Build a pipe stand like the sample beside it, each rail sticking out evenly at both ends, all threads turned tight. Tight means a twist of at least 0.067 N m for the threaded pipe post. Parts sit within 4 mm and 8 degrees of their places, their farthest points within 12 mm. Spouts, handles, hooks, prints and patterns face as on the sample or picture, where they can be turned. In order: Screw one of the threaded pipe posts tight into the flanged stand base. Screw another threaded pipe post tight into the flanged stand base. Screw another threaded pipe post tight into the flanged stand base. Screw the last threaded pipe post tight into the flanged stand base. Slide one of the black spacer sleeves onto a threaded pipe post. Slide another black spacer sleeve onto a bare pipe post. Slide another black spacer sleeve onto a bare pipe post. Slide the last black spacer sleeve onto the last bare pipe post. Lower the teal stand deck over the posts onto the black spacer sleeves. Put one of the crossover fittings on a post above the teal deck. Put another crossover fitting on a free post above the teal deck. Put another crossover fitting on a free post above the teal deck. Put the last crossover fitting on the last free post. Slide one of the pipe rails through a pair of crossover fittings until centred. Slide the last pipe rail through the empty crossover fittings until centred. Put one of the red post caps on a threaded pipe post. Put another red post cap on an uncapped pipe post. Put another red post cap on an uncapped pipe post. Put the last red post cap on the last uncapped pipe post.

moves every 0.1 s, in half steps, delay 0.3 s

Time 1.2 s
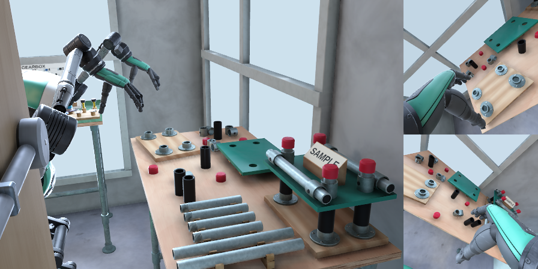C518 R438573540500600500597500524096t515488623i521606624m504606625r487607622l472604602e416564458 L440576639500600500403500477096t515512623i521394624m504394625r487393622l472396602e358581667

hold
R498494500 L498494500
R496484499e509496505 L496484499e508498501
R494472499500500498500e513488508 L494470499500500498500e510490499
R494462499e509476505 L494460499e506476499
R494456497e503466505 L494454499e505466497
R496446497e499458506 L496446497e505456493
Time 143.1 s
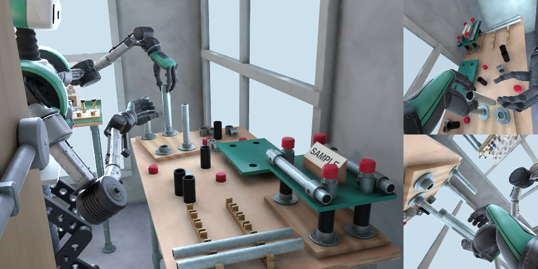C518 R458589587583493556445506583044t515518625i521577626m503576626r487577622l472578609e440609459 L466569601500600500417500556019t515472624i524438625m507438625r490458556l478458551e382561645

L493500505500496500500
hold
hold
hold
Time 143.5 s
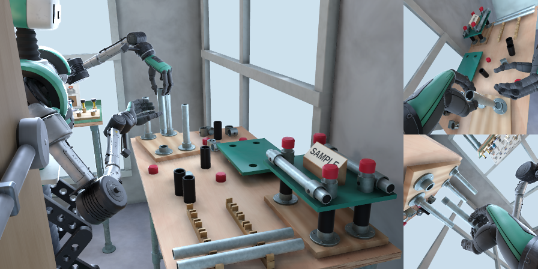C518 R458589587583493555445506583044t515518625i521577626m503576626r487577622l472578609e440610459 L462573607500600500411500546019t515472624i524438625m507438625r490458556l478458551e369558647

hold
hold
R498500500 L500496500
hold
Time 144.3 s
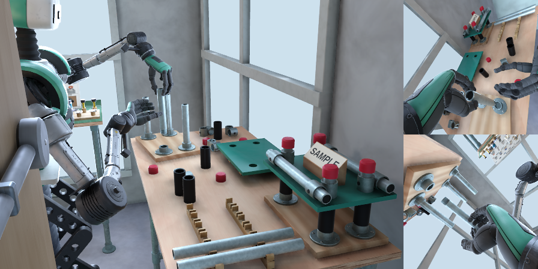C518 R458589587583493555445506583044t515518625i521577626m503576626r487577622l472578609e440610459 L462573607500600500411500546019t515472624i524438625m507438625r490458556l478458551e369558647

L498520500500500502500
L498516500500500502500
L498508500
hold
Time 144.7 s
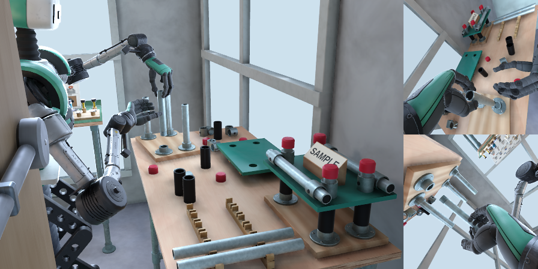C518 R458589587583493555445506583044t515518625i521577626m503576626r487577622l472578609e439610459 L462576607499600500411499546019t515472624i524438625m507438625r490458556l478458551e369559647

hold
Li498513496m499507498r500499500
L500500498
L498514498
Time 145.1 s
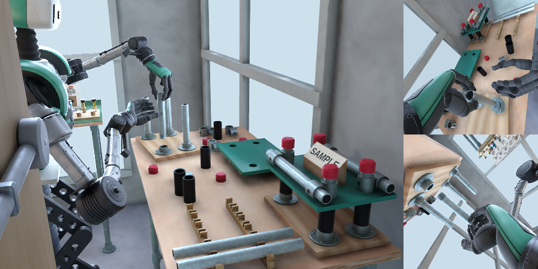C518 R458589587583493555445506583044t515518625i521577626m503576626r487577622l472578609e440610459 L462578607498600500411499546019t515472624i524438625m507438625r490458556l478458551e368559647

L498528498502500498500
L498532500
L498528498
L498520500
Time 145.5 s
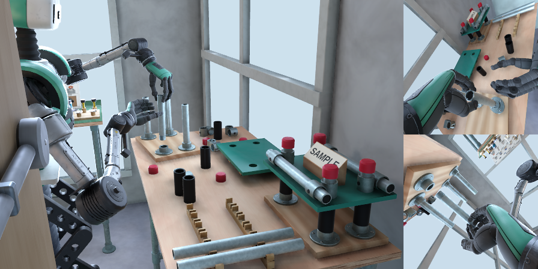C518 R458589587583493555445506583044t515518625i521577626m503576626r487577622l472578609e440610459 L462581607498600500411499546019t514472624i524438626m506438626r490457556l478458551e368559647

L500514500
L500512500
L500512498
L498514498t503479494i498514495m500508497
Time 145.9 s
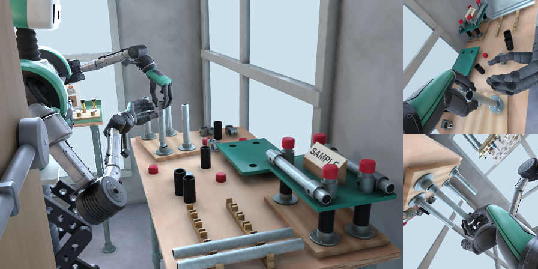C518 R458589587583493555445506583044t515518625i521577626m503576626r487577622l472578609e440610459 L462587607499600501411499546019t514472624i524438626m506438626r490457556l478458551e365560647

L498518500t504477492i497515494m500510496
Lt505474491i497516494m500511495
Lt505473490i497516494
hold
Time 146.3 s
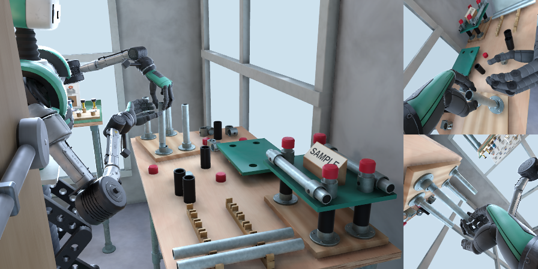C518 R458589587583493555445506583044t515518625i521577626m503576626r487577622l472578609e439610459 L462587607500600501411500546018t514471624i524439625m506438626r490457556l478458551e365560647

hold
L498504500
L498490500
L500472500
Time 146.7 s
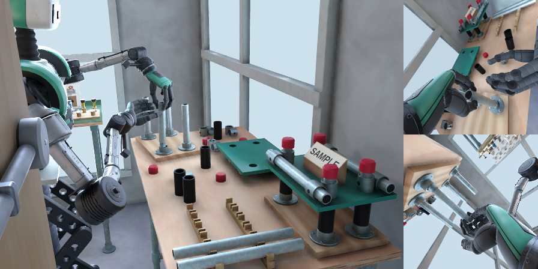C518 R458589587583493555445506583044t515518625i521577626m503576626r487577622l472578609e439610459 L462588607500600501411500546017t514471624i525439625m506438625r490457556l478458551e365560647

L500454500t505477492i496515494m500510496
L498446498t504482494i496513495m500507497r500500499e512490502
L498446498
L500454500
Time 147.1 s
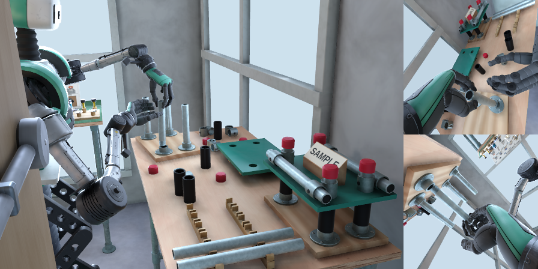C518 R458589587583494555445506583044t515518625i521577626m503576626r487577622l472578609e440610459 L462584607499600501411499546018t514471624i525439625m506438626r490457556l478458551e366560647

L500464500
L500480500
hold
hold
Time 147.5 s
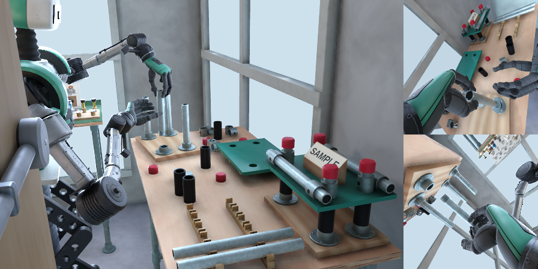C518 R458589587583493555445506583044t515518625i521577626m503576626r487577622l472578609e440610459 L462575607499600501411499546019t515472624i523438625m506438625r490457556l478458551e369558647

hold
hold
L498524498
L498548498498502498500
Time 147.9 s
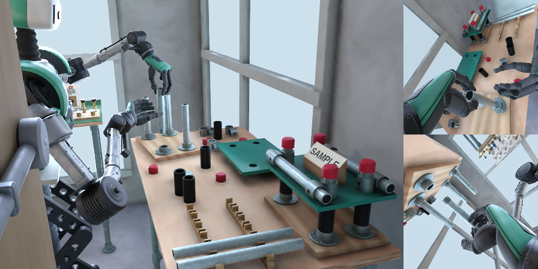C518 R458589587583493555445506583044t515518625i521577626m503576626r487577622l472578609e440610459 L462573607499600501411499546019t515472624i523438625m506438625r490457556l478458551e370558647

L496556499
L496546499498500498500
L498532498
L500522498
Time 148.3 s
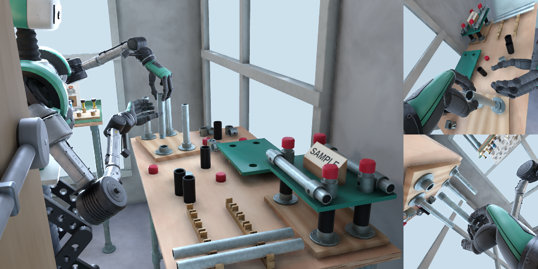C518 R458589587583493555445506583044t515518625i521577626m503576626r487577622l472578609e440610459 L462581607500600500412500547019t515472624i523438625m506438625r490457556l478458551e366559647

L500516500
L500514500t502481495i498514495m500506498
L498512500
L498508498
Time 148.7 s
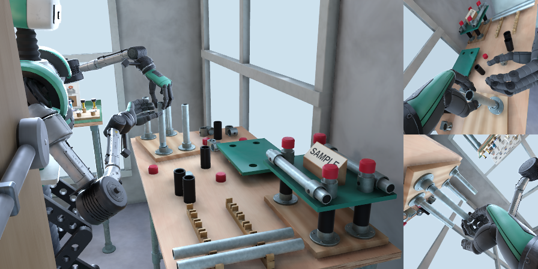C518 R458589587583493555445506583044t515518625i521577626m503576626r487577622l472578609e440610459 L462588607500600499411501546019t515472624i523438625m506438625r490457556l478458551e364559647

hold
L500498498
hold
hold
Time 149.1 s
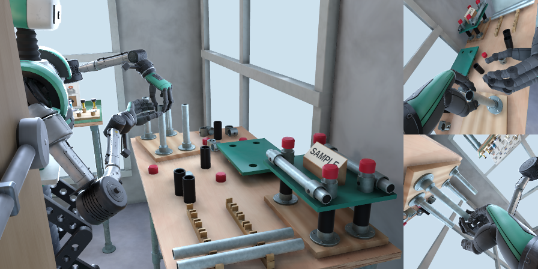C518 R458589587583493555445506583044t515518625i521577626m503576626r487577622l472578609e440610459 L462590607500600499411501546019t515472624i524438625m506438626r490457556l478458551e363559647

R516496486499506508500 L498496502t501490498i499507498m500503499
R535492471500512516500 L498498502502500500500t501500500i500501500m500501500
R551488455499516522500 Lt500501500i500499500m500499500
R560488446498520528500 L498496498500494500500t500501500i500498500m500498500
R565486443498524530500 L498496500500462500500t500502499i499499499m500498499
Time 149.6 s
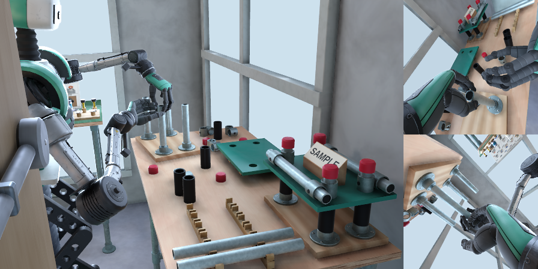C518 R461589585585497553447504585044t515518625i521577626m503576626r487577622l472579609e440610459 L461590607500600500411501546020t514472625i524438625m506437626r490457556l478458551e363559647

R565484443500524530500 L498500500500428500500t500503500i500498500m500498500
R563484440500524528500 L498500500500410500500t500505500i500493500m500493499r500501504l500501503
R560484438500524528500 L498500500500406500500t500496500i500499500m500501499r500503511l501502509
R558486436502526531500 L500500498500406498500t501495499i499503499m500504498r500502510
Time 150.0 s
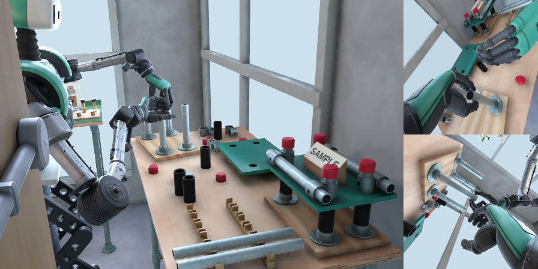C518 R474587573590515540460496592044t515518625i521577626m503576626r487577622l472579609e442607454 L461590607500600500404500529024t515474624i524435625m506434626r490457556l478458551e362558647

R556486433504526529500 L502500498500418500500t501486497i499510498m500510498r500501505l501501504e564528493
R552486433504526529500 L502500498502488500500t500498500i500502500m500499500r500500502l500500502
R550486433504526529500 L498500500502566502500t500497500i500501500m500501500
R542486433504524527500 L496500501500604502500t502485496i499504499m500505498r500500498l500500499
